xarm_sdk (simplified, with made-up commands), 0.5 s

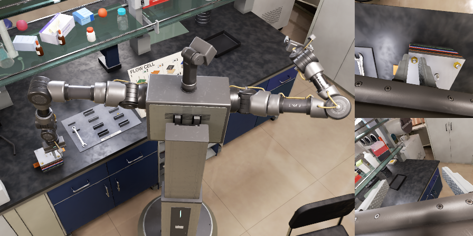R 404 -540 644, 93 -22 -29, -28 -94 -18, 110. L 57 681 87, 0 0 -100, -46 89 0, 20. Base. Camera -1045 56 1710, 65 -1 -76, 3 -100 3
right.set_servo_cartesian([404.1, -540.4, 643.7, -148.8, -70.2, -46.2])
right.set_gripper_position(850)
left.set_servo_cartesian([57.4, 680.6, 87.0, -179.9, 0.2, -152.3])
left.set_gripper_position(158)
base.move(0.0, 0.0, 0.0)

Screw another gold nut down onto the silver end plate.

right.set_servo_cartesian([404.2, -540.3, 643.7, -148.8, -70.2, -46.3])
left.set_servo_cartesian([57.1, 680.8, 86.7, -180.0, 0.2, -137.9])
left.set_gripper_position(82)
